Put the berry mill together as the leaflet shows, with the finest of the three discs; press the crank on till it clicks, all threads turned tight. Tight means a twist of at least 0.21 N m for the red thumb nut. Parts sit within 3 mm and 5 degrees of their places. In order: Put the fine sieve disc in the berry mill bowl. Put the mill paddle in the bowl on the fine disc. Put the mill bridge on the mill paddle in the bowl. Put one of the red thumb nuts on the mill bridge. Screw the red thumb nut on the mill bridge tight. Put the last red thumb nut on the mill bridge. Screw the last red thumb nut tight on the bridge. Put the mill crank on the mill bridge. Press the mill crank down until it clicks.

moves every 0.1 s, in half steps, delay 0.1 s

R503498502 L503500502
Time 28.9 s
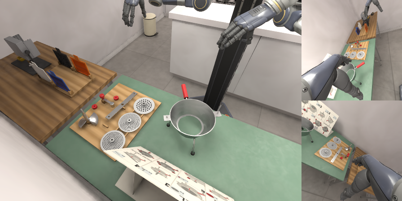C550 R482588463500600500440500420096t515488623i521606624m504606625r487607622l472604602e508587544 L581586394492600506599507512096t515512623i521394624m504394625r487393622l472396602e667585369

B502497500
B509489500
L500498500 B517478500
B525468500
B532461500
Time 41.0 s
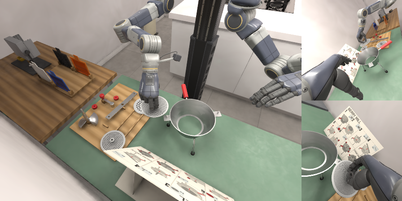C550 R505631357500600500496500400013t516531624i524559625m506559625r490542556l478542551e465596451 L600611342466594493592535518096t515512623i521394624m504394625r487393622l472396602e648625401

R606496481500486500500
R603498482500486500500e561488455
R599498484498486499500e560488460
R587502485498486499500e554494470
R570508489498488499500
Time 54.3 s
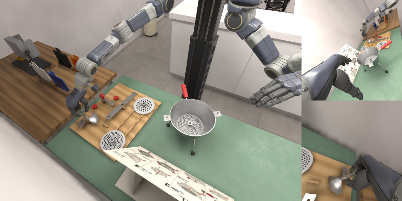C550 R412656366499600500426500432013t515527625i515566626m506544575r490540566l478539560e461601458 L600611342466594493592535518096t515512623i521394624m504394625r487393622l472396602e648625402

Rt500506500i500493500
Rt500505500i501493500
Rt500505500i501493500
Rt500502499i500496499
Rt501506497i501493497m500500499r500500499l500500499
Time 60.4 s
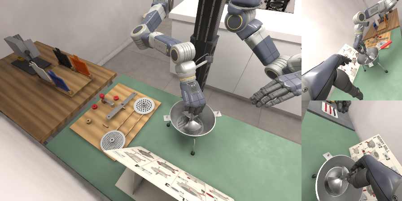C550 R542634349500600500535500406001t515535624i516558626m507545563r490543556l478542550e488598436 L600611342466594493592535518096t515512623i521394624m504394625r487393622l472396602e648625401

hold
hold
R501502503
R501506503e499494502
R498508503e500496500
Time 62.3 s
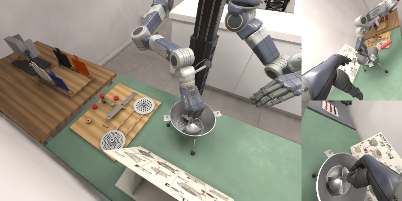C550 R542640348500600500535500406002t515535624i516558626m507545563r490543556l478542550e488600437 L600611342466594493592535518096t515512623i521394624m504394625r487393622l472396602e648625401

Rt500498500i500503500
R501496503t500497499i500504499
R501492503t500492500i499509500m500500502r500499502l500499501
R501482503t500489500i499512500m500498506r500496504l501498505
R500474504m500499505r500499505l500498504
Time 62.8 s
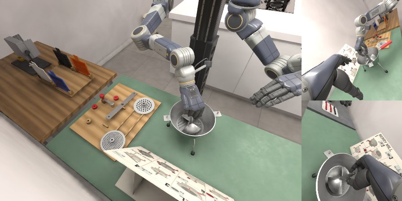C550 R542638348500600500535500406012t515528624i516565626m507545564r490543557l478541551e488599437 L600611342466594493592535518096t515512623i521394624m504394625r487393622l472396602e648625401

R500468504m500499507r500499503l501498506
R500464504m500500506r500501505
R501452503l501499504
R501442503
R500444504m500500502r500500502
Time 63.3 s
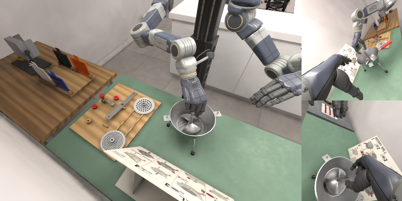C550 R542628348500600500535500406022t515521624i515572626m507544573r490541564l479539558e489595436 L600611342466594493592535518096t515512623i521394624m504394625r487393622l472396602e648625401

R500454504
R498466503r500499501e501476498
R498476503r500499501
R498486503
hold
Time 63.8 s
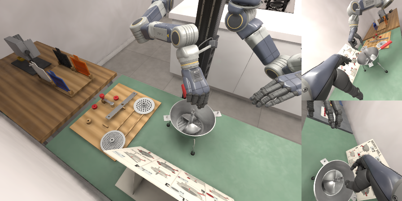C550 R542618348500600500535500406022t515521624i515572626m507544574r490540566l479539559e489589435 L600611342466594493592535518096t515512623i521394624m504394625r487393622l472396602e648625402

hold
hold
Rl500500501
hold
hold
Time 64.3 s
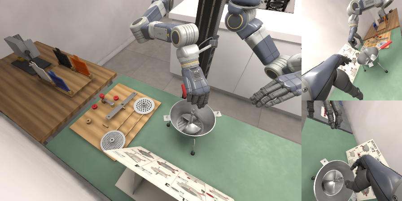C550 R542618348500600500535500406022t515521624i515572626m507544574r490540566l479539559e489588435 L600611342466594493592535518096t515512623i521394624m504394625r487393622l472396602e648625402

hold
hold
Rt500499500i500502500m500500501
Rt500491501i501511501m499501513
Rt500479501i502522501m498514534
Rt500471499i506525500m499541547
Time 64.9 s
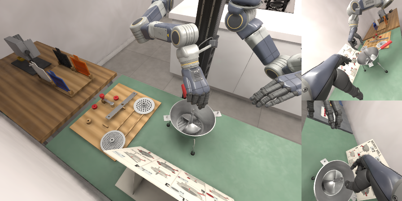C550 R542618348500600500535500406029t515517625i516579626m506543582r490540566l479539560e489589435 L600611342466594493592535518096t515512623i521394624m504394625r487393622l472396602e648625402

Rt500475498i506522498m500553537
Ri506513497m502545517
Rm501528502
Rm501514499
Rt500499500m500507500
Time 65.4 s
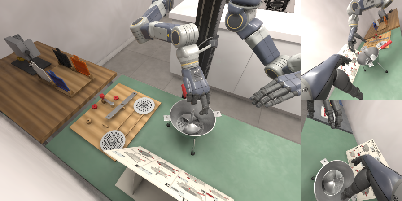C550 R542618348500600500535500406096t515489623i523602625m506602625r490540566l479539560e489589435 L600611342466594493592535518096t515512623i521394624m504394625r487393622l472396602e648625402

R497498505t500508501i501498500m500494500
R485500512497510498500t500516502i501491500m500487501
R471502520491522495500t500514501
R458504526489528495500t500510500m500488500
R453502530487532494500i500494499m500488500
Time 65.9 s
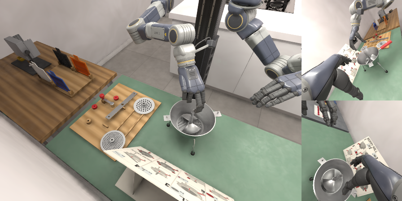C550 R537619351502600496525496403077t515501625i524592626m506593626r490540566l479539560e484590437 L600611342466594493592535518096t515512623i521394624m504394625r487393622l472396602e648625402

R453504530487536494500i500490500m500488500
R453504530488536493500t500501498i500489500m500489500e458514530
R453506530488534493500t500509500i500489500m500495500
R452504529489534495500t500512500i500496500m500496500
R453504530489536495500t500506500m500499500
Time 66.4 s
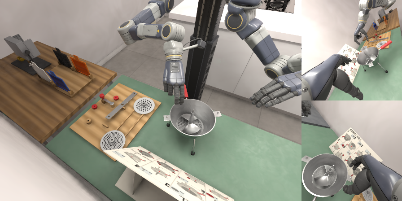C550 R524620358504598483492483402055t515509625i524579626m506578626r490540566l479539560e471596446 L600611342466594493592535518096t515512623i521394624m504394625r487393622l472396602e648625402

R453504530488536493500t500502499i500497499m500496499r500500499l500501499
R453506530488536493500t500501500i500497500m500499500r499500500
R454506528489536495500t500503500i500498500m500498500
R454506528489534495500t500508500i500497500m500497500r500500499l500500499e485516521
R454508528487534494500t500501500i500499500m500499500r500500501l500500501e487516520
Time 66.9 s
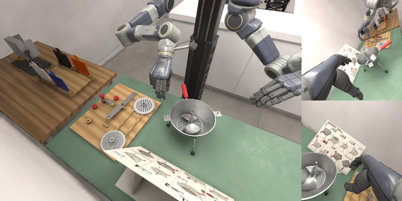C550 R512621364502596470459474413046t515515624i524576626m506576625r490540566l478539559e466603453 L600611342466594493592535518096t515512623i521394624m504394625r487393622l472396602e648625402

R454510528487536494500t500501500i500500499m500501500e491520518
R456512529490536494500i500501500r500500501
R457516528493536493500i500501500m500502500
R456518525495536492500
R456520525498536492500
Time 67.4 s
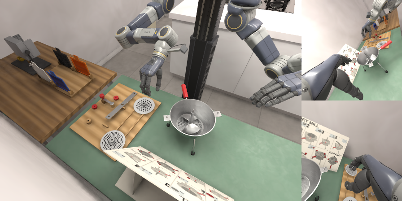C550 R499625371496592461431470435044t515517624i524576625m506576625r490540566l478539560e463609458 L600611342466594493592535518096t515512623i521394624m504394625r487393622l472396602e648625401

R455522526498536492500
R456526525499536490500e503514507
R456528525499536490500
R456528525499536490500
R459530524499538490500
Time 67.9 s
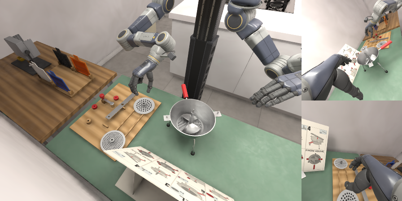C550 R487632377491592462410476463044t515517624i524576625m506576625r490540566l478539560e464614461 L600611342466594493592535518096t515512623i521394624m504394625r487393622l472396602e648625401

R459530524501538491500
R459530524501536491500
R459530524499536490500e505514508
R456530525499536490500e503510507
R456530525499536490500
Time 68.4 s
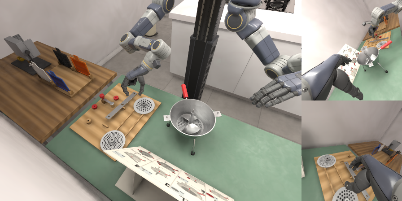C550 R475641383487593465401485497044t515517624i524576625m506576625r490540566l478539560e466620463 L600611342466594493592535518096t515512623i521394624m504394625r487393622l472396602e648625401

R456530525499536490500
R457528523499536490500
R459528524499536490500
R459528524499536490500
R460528522500534493500
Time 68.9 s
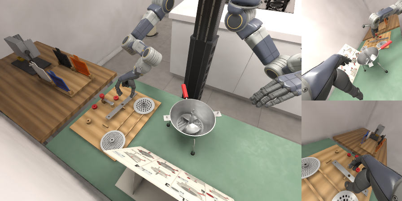C550 R463649389485594470405495531044t515517624i524576625m506576625r490540566l478539560e468624465 L600611342466594493592535518096t515512623i521394624m504394625r487393622l472396602e648625401

R466524521500530493500
R471520517500526493500e501500498
R477516514499520494500e498496499
R484510511499514497500
hold
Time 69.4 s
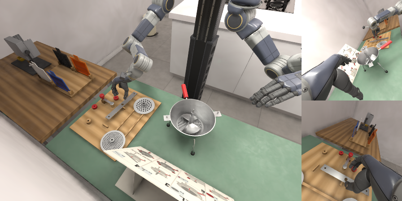C550 R455655393484595473415501553044t515517624i524576625m506576625r490540566l478539560e469626466 L600611342466594493592535518096t515512623i521394624m504394625r487393622l472396602e648625401

R498500503
hold
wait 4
R499514502509500494500
R499532502516502489500
R500538500521502489500
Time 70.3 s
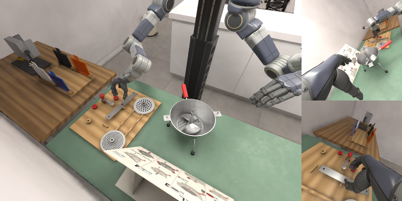C550 R455657393486596476416501554044t515517624i524576625m506576625r490540566l478539560e469625465 L600611342466594493592535518096t515512623i521394624m504394625r487393622l472396602e648625402

R498538499521500489500
R499534502515500491500
R501530503509500494500
R501528503505500496500
R498530503
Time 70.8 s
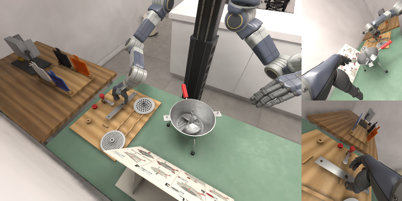C550 R455667393494599491416500555044t515517624i524576625m506576625r490540566l478539560e473624460 L600611342466594493592535518096t515512623i521394624m504394625r487393622l472396602e648625402

R501528503
R501522503
R499510502
R498502503
hold
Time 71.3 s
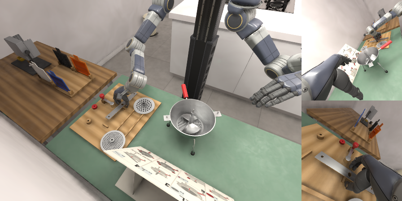C550 R455674393495600493416500555044t515517624i524576625m506576625r490540566l478539560e475626460 L600611342466594493592535518096t515512623i521394624m504394625r487393622l472396602e648625402

hold
Rt500504500i500496500m500496500
R501500503t500505500i500495500m500495500
Rt500505500i500495500m500495500
Rt500504500i500495500m500495500
Rt500504500i500495500m500495500
Rt500504500i500495500m500495500
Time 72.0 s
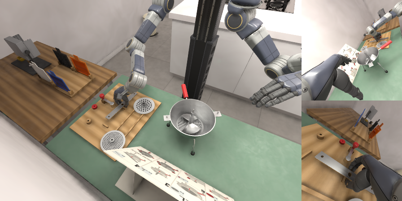C550 R455674393495600492416500555032t515523624i524570625m506570625r490540566l478539560e474626460 L600611342466594493592535518096t515512623i521394624m504394625r487393622l472396602e648625402

Rt500504500i500495500m500495500
Rt500505500i500495500m500495500
Rt500501500i500499500m500499500
Rt500507498i499497499m500498499r500500499l501500499
Rt501514496i499495498m500495497r500500497l501500497
Rt502519495i499492498m500492497
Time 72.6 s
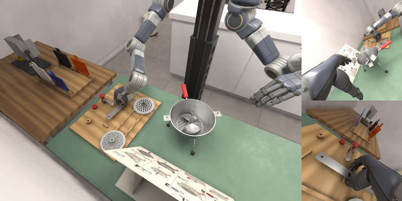C550 R455674394495600492416500555026t515525625i524565626m506566626r490540566l478539560e474626460 L600611342466594493592535518096t515512623i521394624m504394625r487393622l472396602e648625402

Rt502517495i499492498r500500497
Rt502517495m500492497r500500497l501500498
Ri499491497l501500498
Rm499491497r500500497l501500498
Rr500500497l500500498
R501494503500498500500
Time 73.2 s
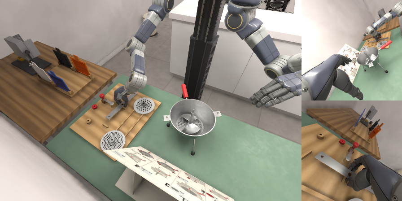C550 R455674393495600492416500555023t515527624i524565625m507565625r490540561l479540555e475626460 L600611342466594493592535518096t515512623i521394624m504394625r487393622l472396602e648625402

R501478503500488500500m500492497r500501497l500500498
R502458501501478503500e478488510
R508442498501470503500
R518434494502464501500r500501499l500501499
R528436489502462501500
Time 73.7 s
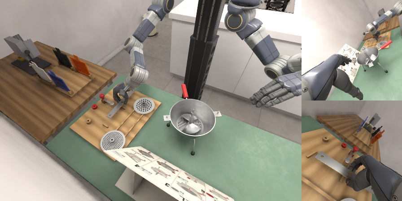C550 R456666393495600492409499542023t515527624i524565625m507565625r490541558l479540553e471624462 L600611342466594493592535518096t515512623i521394624m504394625r487393622l472396602e648625402

R537442483502462501500
R543446480502462501500r499501499l500501499
R546448479503462499500
R547448477503462499500
R547448477500462500500r500501499e494472482
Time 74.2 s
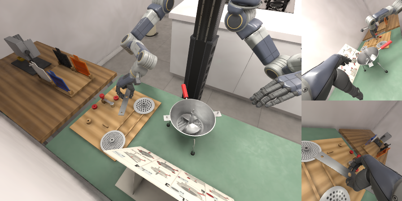C550 R466651388497600493400498507023t515527624i524565625m507565625r490542556l478541551e468620461 L600611342466594493592535518096t515512623i521394624m504394625r487393622l472396602e648625401

R549448478500462500500e494470482
R549448478502462501500e500470481
R547448477502462501500e503472480
R547450477500462500500e503472480
R550454477500462500500e505474480
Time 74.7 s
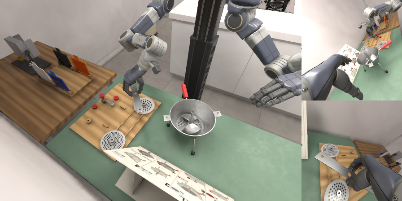C550 R479637381499600494404497471023t515527624i524565625m507565625r490543556l478541551e468612456 L600611342466594493592535518096t515512623i521394624m504394625r487393622l472396602e648625402

R552460476502462501500e508474479
R555470475502462501500e511478479
R556476474500464500500e513482480
R560484471500464500500
R561490470502462501500
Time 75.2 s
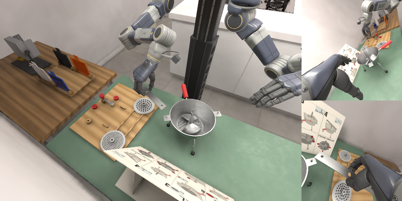C550 R494628373500600495421497439023t515527624i524565625m507565625r490543556l478541551e470606450 L600611342466594493592535518096t515512623i521394624m504394625r487393622l472396602e648625401

R564496469502462501500
R566496470500462500500
R566498470500462500500e522488480
R564498469500462500500
R563498471502462501500
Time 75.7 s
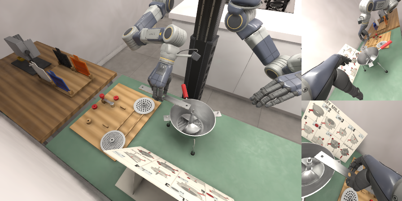C550 R512627364500600497448498415023t515527624i524565625m507565625r490543556l478541551e476603444 L600611342466594493592535518096t515512623i521394624m504394625r487393622l472396602e648625401

R564496469502462501500
R564496469500462500500
R563496471500462500500
R557498476500464500500
R548498480500468500500e526486485
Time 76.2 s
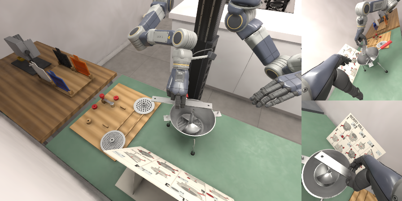C550 R530627354500600499482499402023t515527624i524565625m507565625r490543556l478541551e485600438 L600611342466594493592535518096t515512623i521394624m504394625r487393622l472396602e648625401

R537500483500474500500
R529500487500480500500
R521504492501486498500
R514506497498492499500
R507504500498496499500
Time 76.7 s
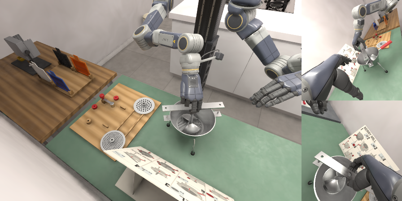C550 R540628349500600501505501400023t515527624i524565625m507565625r490543556l478541551e491598435 L600611342466594493592535518096t515512623i521394624m504394625r487393622l472396602e648625402

hold
hold
hold
hold
hold
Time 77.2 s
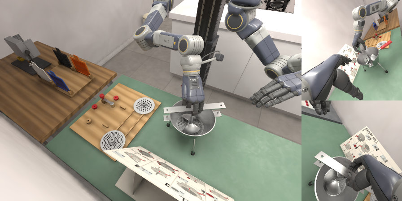C550 R541629349500600500507500400023t515527624i524565625m507565625r490543556l478541551e492599435 L600611342466594493592535518096t515512623i521394624m504394625r487393622l472396602e648625401

hold
R499498506500502500500
R499502506502502501500
R500506504
R500510504
R500514504
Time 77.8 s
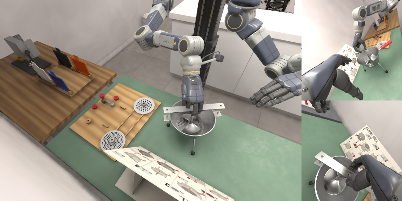C550 R541630349500600501506501400023t515527624i524565625m507565625r490543556l478541551e492599435 L600611342466594493592535518096t515512623i521394624m504394625r487393622l472396602e648625401

R498514503498502499500
R499514506487502499500
R498512511475500499500
R499508513468500499500
R499504513469500497500
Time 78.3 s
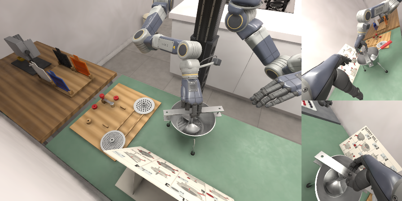C550 R541634349500600492505492400023t515527624i524565625m507565625r490543556l478541551e489605438 L600611342466594493592535518096t515512623i521394624m504394625r487393622l472396602e648625401

R501504510482498498500
hold
R502500501
hold
R500498500498500499500
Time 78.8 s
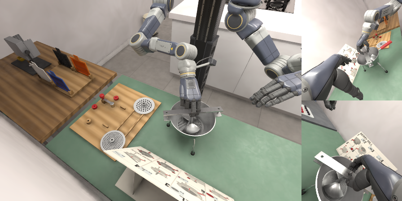C550 R541636350501597477506477403023t515527624i524565625m507565625r490543556l478541551e485611443 L600611342466594493592535518096t515512623i521394624m504394625r487393622l472396602e648625401

R498496499e499492497
R497496498
R499496497
hold
R502498501502500501500
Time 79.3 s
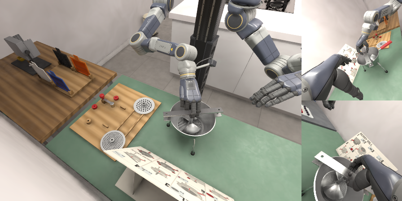C550 R541636349502597477506477403023t515527624i524565625m507565625r490543556l478541551e485610442 L600611342466594493592535518096t515512623i521394624m504394625r487393622l472396602e648625402

R498500499515502502500
R498500499528502501500
R500498500532500501500
R502498501528498501500
R501498503516498501500
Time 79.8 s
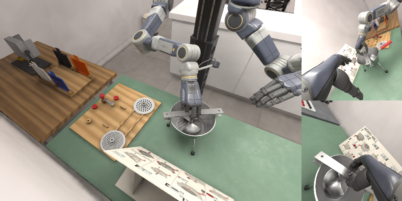C550 R541637348500600494505494400023t515527624i524565625m507565625r490543556l478541551e490604438 L600611342466594493592535518096t515512623i521394624m504394625r487393622l472396602e648625402

R500498504504500500500
hold
hold
hold
hold
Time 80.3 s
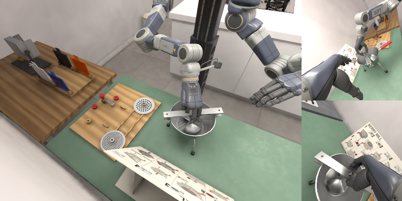C550 R541637349500600501506501400023t515527624i524565625m507565625r490543556l478541551e492602436 L600611342466594493592535518096t515512623i521394624m504394625r487393622l472396602e648625402

hold
Rt503517495i499492498m499491496r500501500
hold
hold
hold
hold
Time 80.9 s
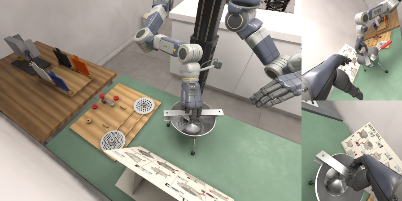C550 R541637349500600501506501400023t517527624i524565625m506564625r490543556l478541551e492602436 L600611342466594493592535518096t515512623i521394624m504394625r487393622l472396602e648625402

R498498503t500517496
hold
R500500504
R500500504
R499500502
R499500502
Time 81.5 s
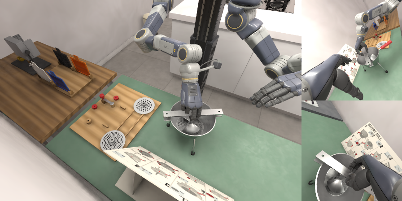C550 R541637349500600501506501400023t516527625i524565625m506564625r490543556l478541551e492602436 L600611342466594493592535518096t515512623i521394624m504394625r487393622l472396602e648625402

R500500504
R500500507
R500502504
hold
hold
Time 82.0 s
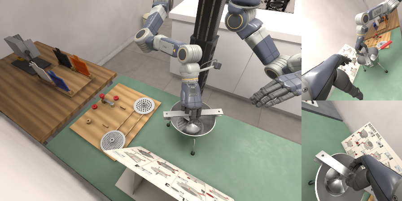C550 R541637349500600501506501400023t516527625i524565625m506564625r490543556l478541551e492603436 L600611342466594493592535518096t515512623i521394624m504394625r487393622l472396602e648625402

R500504504t500517495m500493498
hold
hold
R498504503
hold
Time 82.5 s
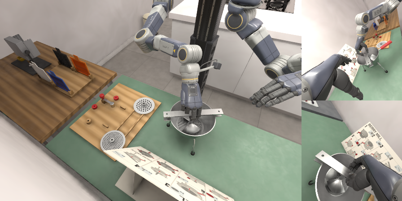C550 R541638349500600501506501400023t516527624i524565625m506565625r490543556l478541551e492603436 L600611342466594493592535518096t515512623i521394624m504394625r487393622l472396602e648625402

hold
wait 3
R498500503
R498494503
R499492502503500499500
R499490502
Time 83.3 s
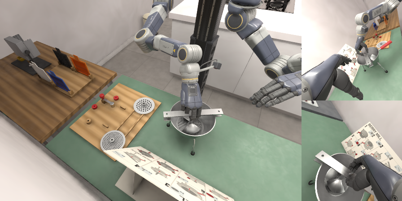C550 R541637349500600501506501400023t516527624i524565625m506565625r490543556l478541551e492603436 L600611342466594493592535518096t515512623i521394624m504394625r487393622l472396602e648625402

hold
hold
L500498504
hold
hold
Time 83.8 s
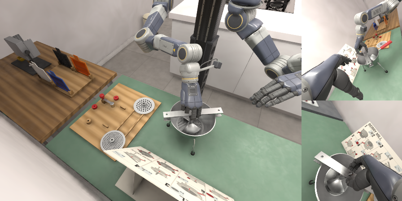C550 R540636349500600502506502400023t515527624i524565625m506565625r490543556l478541551e492602436 L600611342466594493592535518096t515512623i521394624m504394625r487393622l472396602e648625402

Rm499491496
hold
hold
hold
R501498506
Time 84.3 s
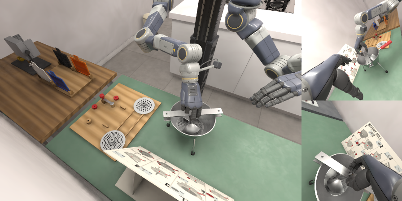C550 R540636349500600502506502400023t515527624i524565625m506565625r490543556l478541551e493602436 L600611342466594493592535518096t515512623i521394624m504394625r487393622l472396602e648625402

R502498504499502502500
R502500504
hold
R500500504
R499500502
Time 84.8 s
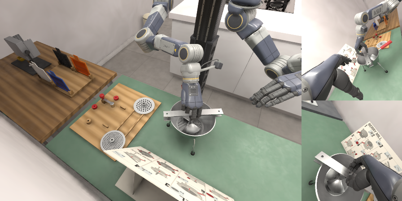C550 R541637349500600502505502400023t515527624i524565625m506565625r490543556l478541551e493602436 L600611342466594493592535518096t515512623i521394624m504394625r487393622l472396602e648625402

R499500502
R500500504
R500500507
R500500504
R499500502
